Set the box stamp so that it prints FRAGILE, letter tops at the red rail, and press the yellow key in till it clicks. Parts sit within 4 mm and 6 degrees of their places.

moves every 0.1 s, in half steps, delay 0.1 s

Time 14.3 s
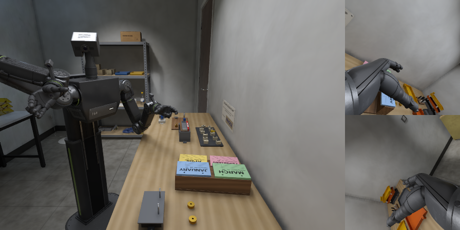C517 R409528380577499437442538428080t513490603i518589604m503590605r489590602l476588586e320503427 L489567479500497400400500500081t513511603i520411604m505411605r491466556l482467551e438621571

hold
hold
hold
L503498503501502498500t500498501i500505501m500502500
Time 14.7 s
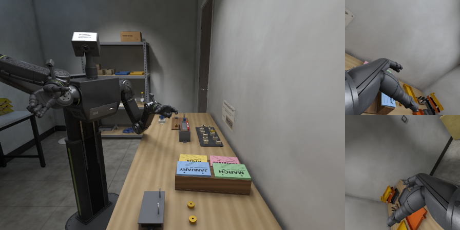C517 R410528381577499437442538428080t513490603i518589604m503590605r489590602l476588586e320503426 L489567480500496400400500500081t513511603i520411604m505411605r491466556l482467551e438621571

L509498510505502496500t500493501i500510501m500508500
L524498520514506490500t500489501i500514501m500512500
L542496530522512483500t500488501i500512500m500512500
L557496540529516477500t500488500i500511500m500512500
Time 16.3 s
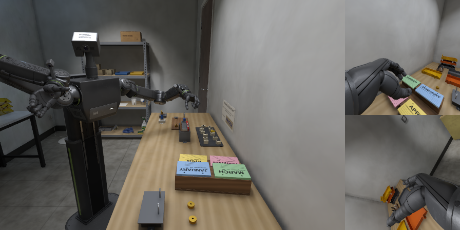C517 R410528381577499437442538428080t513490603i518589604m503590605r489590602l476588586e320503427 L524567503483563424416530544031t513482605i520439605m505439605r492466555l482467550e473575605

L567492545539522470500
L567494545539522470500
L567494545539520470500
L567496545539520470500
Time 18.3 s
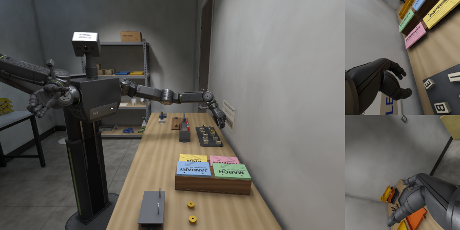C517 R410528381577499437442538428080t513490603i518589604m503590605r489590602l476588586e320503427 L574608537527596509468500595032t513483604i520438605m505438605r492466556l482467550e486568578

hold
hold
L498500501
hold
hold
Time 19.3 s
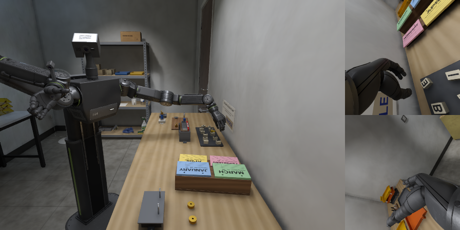C517 R410530381577499437442538428080t513490603i518589604m503590605r489590602l476588586e320504426 L574612537528596509468500595032t513483604i520438605m505438605r492466556l482467550e486570578

R496554501e502556499 L498554501e501554498
R497544503e501546502 L498542501e501546498
hold
hold
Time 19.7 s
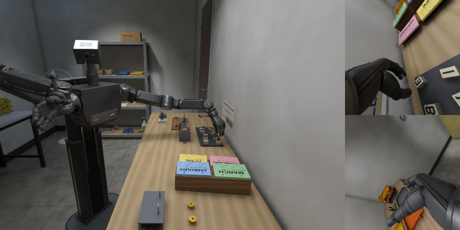C517 R410538381577499437442538428080t513490603i518589604m503590605r489590602l476588586e320512426 L574620537528596509468500595032t513483604i520438605m505438605r492466556l482467550e486578578

L496502501
hold
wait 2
L496504499500502500500
L494512495
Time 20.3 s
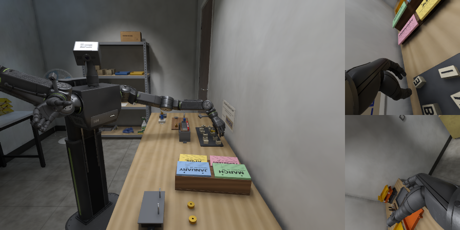C517 R410539381577499437442538428080t513490603i518589604m503590605r489590602l476588586e320514427 L574621537528596509468500595032t513483604i520438605m505438605r492466556l482467550e486580578

L494528493500504500500
L494542493
L494552495
L495554497t500497500i500503500m500503500
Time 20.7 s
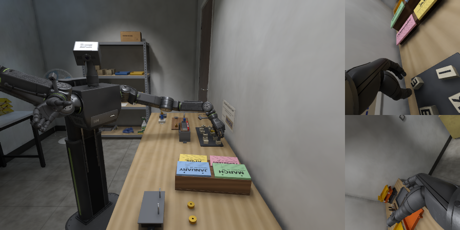C517 R410539381577499437442538428080t513490603i518589604m503590605r489590602l476588586e320514427 L573625536528596509469500595032t513483604i520438605m505438605r492466556l482467550e486581577

L496546499t500495500i500505500m500505500
L496532501t500495500i500505500
L496518501t500496500i500505500m500505500
Lt500496500i500504500m500504500
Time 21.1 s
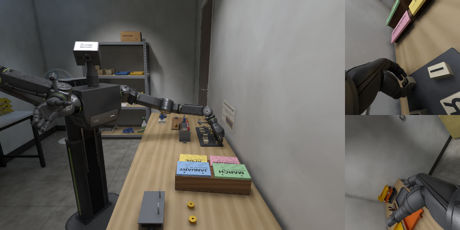C517 R410539381577499437442538428080t513490603i518589604m503590605r489590602l476588586e320514427 L573632536528596509470500595024t513479604i520442605m505442605r492466556l482467550e485584575

Lt500497499m500502499
L498500501t501487496i499507498m500506498r500500498l500500498
Lt502480493i499510496m500509496l501500498
L498498501t502482494i499509497r500500497
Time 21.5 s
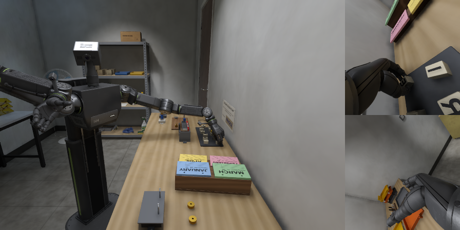C517 R410539381577499437442538428080t513490603i518589604m503590605r489590602l476588586e320514427 L573634536528596509470500595017t513475604i520446605m505446605r492466555l482467550e485584575

L498492501i499509497l501499498
L498484501t501484495r500500498
L496468501m499507497r500500498l500500498
L496456501t501485496i499507498m499507498r500500498l500500498
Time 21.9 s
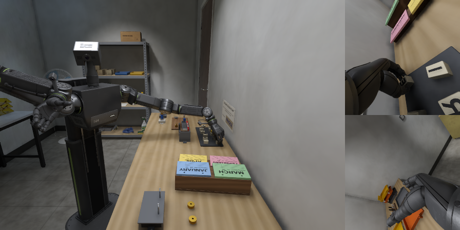C517 R410539381577499437442538428080t513490603i518589604m503590605r489590602l476588586e320514427 L573633536528596509470500595015t513474604i520447605m506447604r492466552l483467547e485584575

L496456501t502487496m499506498r500500498
L499464502t502488496i499506498r500500498l500500498
Lt501489497m500505498r500500498
L498488501t501491497i499505498r500499498l500499498
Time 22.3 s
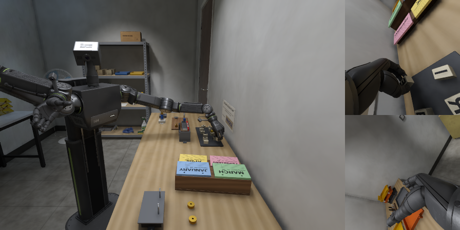C517 R410539381577499437442538428080t513490603i518589604m503590605r489590602l476588586e320514427 L573627536528596509470500595015t513474604i520447605m505446605r492466550l482467545e485583577

Li499505499
Lr500499499
Lt501488497i499506499r500499499l500499499
Li499507498m500506498
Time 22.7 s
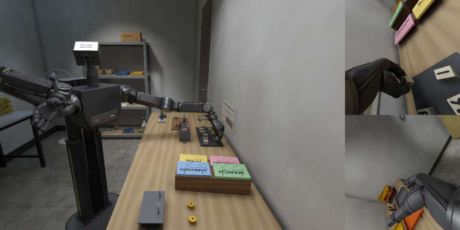C517 R410539381577499437442538428080t513490603i518589604m503590605r489590602l476588586e320514427 L573626536528596509470500595016t513475604i520446605m505447605r492466548l482466543e486582577

Lt501487497
Lt501488497r500499499
L496496501t501489497i500506498m499505498
Lt500491498i500505499m499504499
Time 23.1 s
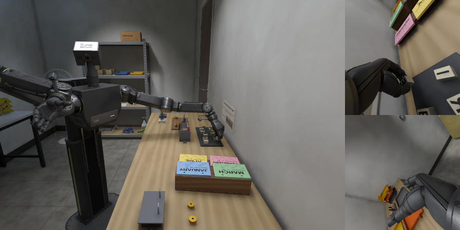C517 R410539381577499437442538428080t513490603i518589604m503590605r489590602l476588586e320514427 L573626536528596509470500595016t513475604i519447605m506447605r492465547l482465543e486582577

Lt500493498i500504499m499503499
Lt500494498i499503499m500503499
Lt500495498m500502499r499500501l500500501
Lt500496499i500502499
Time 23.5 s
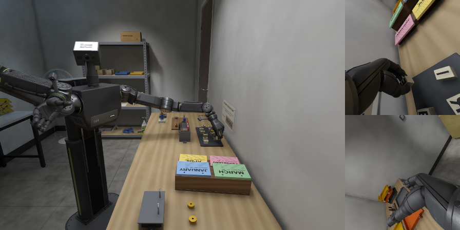C517 R410539381577499437442538428080t513490603i518589604m503590605r489590602l476588586e320514427 L573625536528596509470500595016t513475604i520446605m505446605r492464547l482465543e485582577

Lt501493498i500503499m500503499r500500502
Lt501489497i500505498m500505498r500500501
Lt501487497i499506499m500506498r500500499
L496498501500496500500t501487496
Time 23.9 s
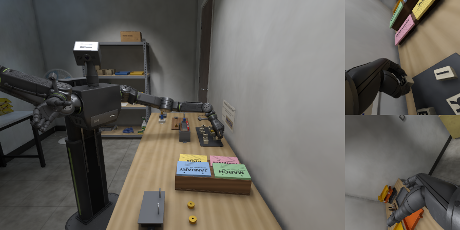C517 R410539381577499437442538428080t513490603i518589604m503590605r489590602l476588586e320514427 L573625536528596509470500595016t513475604i520447605m505446605r492464548l481465544e485582577

L496498501500488500500t501487496i499507498l501500499
L498498501500478500500t501489497i499507498
L498498501500468500500t501491497i499505498m500505498
L498498501500458500500t501492498r500499500
